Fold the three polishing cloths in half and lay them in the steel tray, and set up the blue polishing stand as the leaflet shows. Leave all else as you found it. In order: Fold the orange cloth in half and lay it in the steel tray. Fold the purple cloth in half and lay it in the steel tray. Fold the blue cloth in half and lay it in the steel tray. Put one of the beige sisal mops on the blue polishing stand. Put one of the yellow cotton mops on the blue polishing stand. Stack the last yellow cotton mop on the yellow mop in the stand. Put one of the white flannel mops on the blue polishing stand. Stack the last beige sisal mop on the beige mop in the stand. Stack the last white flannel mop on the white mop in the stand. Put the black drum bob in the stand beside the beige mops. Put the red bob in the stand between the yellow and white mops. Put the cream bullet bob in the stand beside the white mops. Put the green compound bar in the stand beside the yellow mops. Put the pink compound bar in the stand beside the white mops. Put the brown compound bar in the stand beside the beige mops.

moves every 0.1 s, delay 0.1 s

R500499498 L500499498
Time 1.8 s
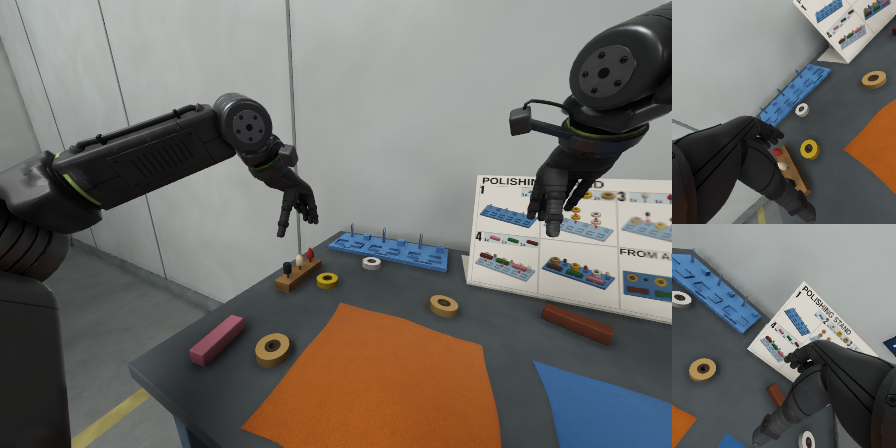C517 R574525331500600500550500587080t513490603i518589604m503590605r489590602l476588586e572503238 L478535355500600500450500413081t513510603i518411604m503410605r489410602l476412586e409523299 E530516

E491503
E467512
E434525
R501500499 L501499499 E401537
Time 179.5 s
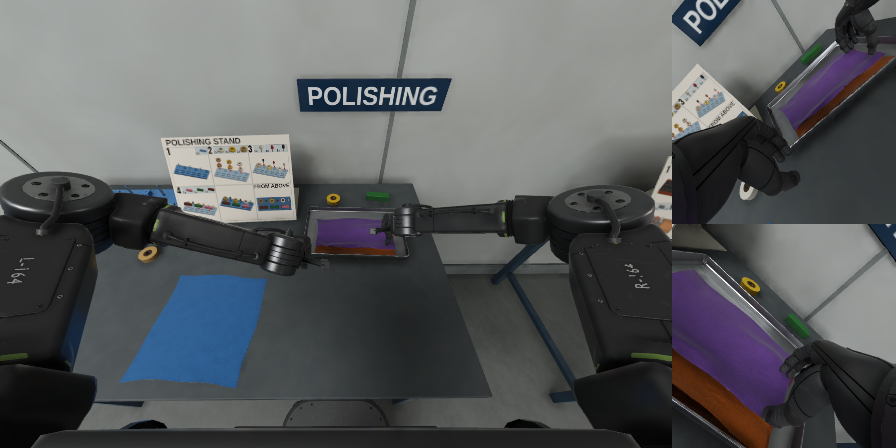C548 R537644364500600502503498600047t513510605i517569605m504569606r489570603l477571592e588561300 L476633331501600500497500400020t513477604i518444605m504444605r489444602l477442592e407556299 E500548

hold
hold
hold
hold
B502500500
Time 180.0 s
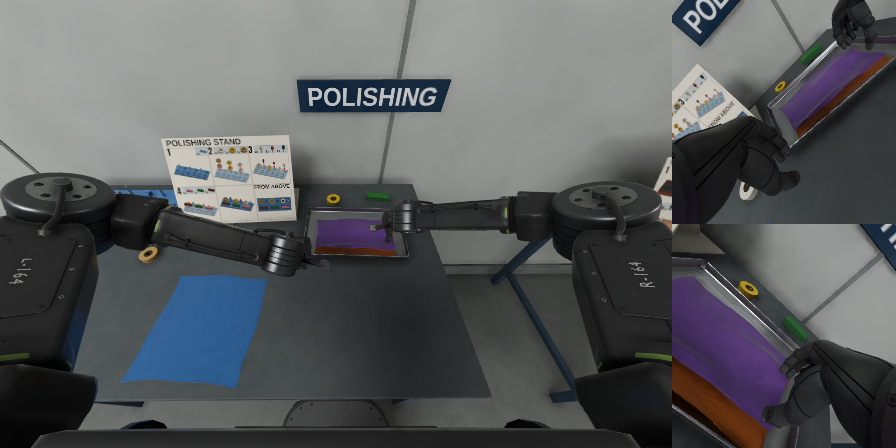C548 R537642365500600501503499600047t513510605i517569605m504569606r489570603l477571592e588560300 L476633331501600500497500400020t513477604i518444605m504444605r489444602l477442592e407556299 E500548

B509500500
B521500500
B533500500
B541500500
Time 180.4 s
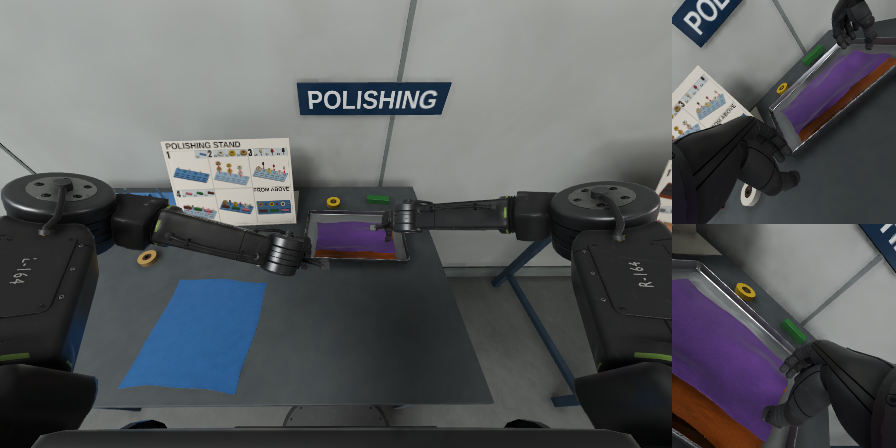C548 R537642366500600502503498600047t513510605i517569605m504569606r489570603l477571592e588560301 L476633333501600500497500400020t513477604i518444605m504444605r489444602l477442592e407557300 E500548

B544500500
B543500500
B538500500
B529500500
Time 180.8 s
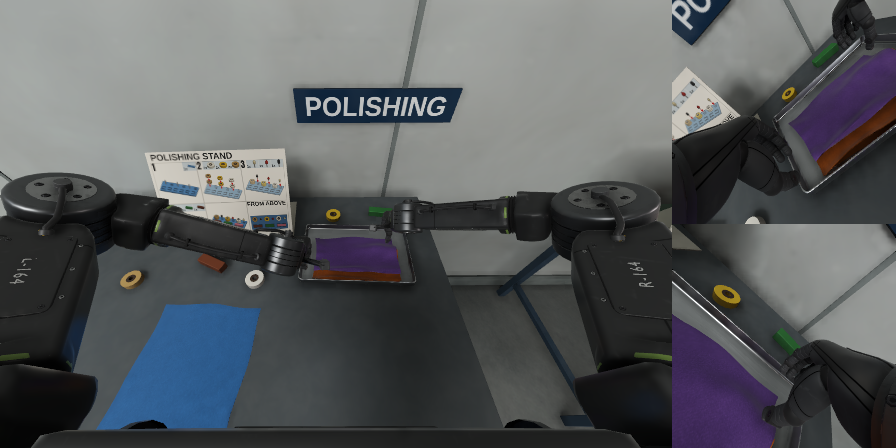C548 R537643364500600501503499600047t513510605i517569605m504569606r489570603l477571592e588559297 L476634331501600499497499400020t513477604i518444605m504444605r489444602l477442592e407556295 E500548

B518500500
hold
hold
hold
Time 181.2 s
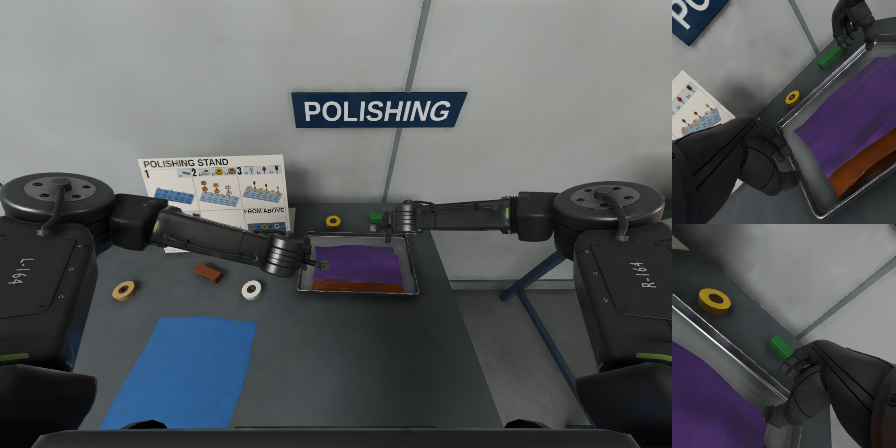C548 R537642364500600501503499600047t513510605i517569605m504569606r489570603l477571592e588559299 L476633330501600500497500400020t513477604i518444605m504444605r489444602l477442592e407556298 E500548

hold
hold
R500501501500496500500t500501500i500498500m500499500r500498500l500499500
R500500499501491500500t500504500
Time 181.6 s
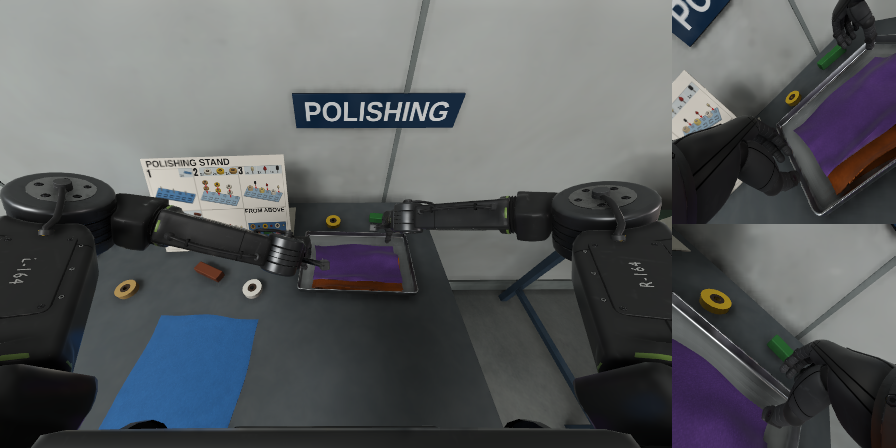C548 R537642365500600501503499600047t513510605i517569605m504569606r489570603l477571592e588560300 L476634332501600500497500400020t513477604i518444605m504444605r489444602l477442592e407556299 E500548

R500499496501485499500t500501500
R499500496501481499500
R499500496501479499500
R499501497501478499500
